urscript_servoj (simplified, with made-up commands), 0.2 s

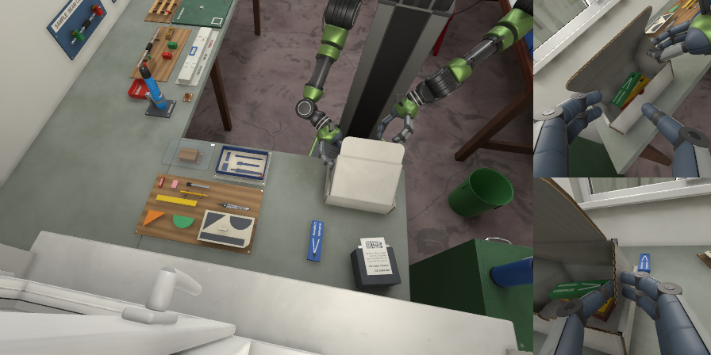R joints 4 -7 59 95 -70 -30, 480 -77 109, 88 44 -20, 45 -89 0, 0, tips 0 -10 144, 12 5 144, -12 6 146. L joints -36 -38 106 33 -26 33, 339 70 160, 90 -18 -40, -39 -72 -57, 52, tips 0 35 146, 12 -34 146, -12 -34 146. Torso joints 810. Base. Camera 1027 -81 974, -42 -20 -89, -39 92 -3
right: servoj([0.0735, -0.1222, 1.0255, 1.6511, -1.2243, -0.5258])
right: rq_move(255)
right: set_thumb([0.000, -0.010, 0.144])
right: set_index([0.012, 0.005, 0.144])
right: set_middle([-0.012, 0.006, 0.146])
left: servoj([-0.6208, -0.6569, 1.8469, 0.5697, -0.4455, 0.5790])
left: rq_move(150)
left: set_thumb([0.000, 0.035, 0.146])
left: set_index([0.012, -0.034, 0.146])
left: set_middle([-0.012, -0.034, 0.146])
set_torso([0.810])
set_base([0.000, 0.000, 0.0000])

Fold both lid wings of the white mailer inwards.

right: servoj([0.0729, -0.1212, 1.0239, 1.6438, -1.2243, -0.5210])
right: set_thumb([0.000, 0.005, 0.136])
right: set_index([0.012, -0.010, 0.137])
right: set_middle([-0.012, -0.002, 0.142])
left: servoj([-0.7689, -0.6418, 1.9175, 0.1461, -0.5508, 0.9776])
set_base([0.000, 0.000, 0.0003])
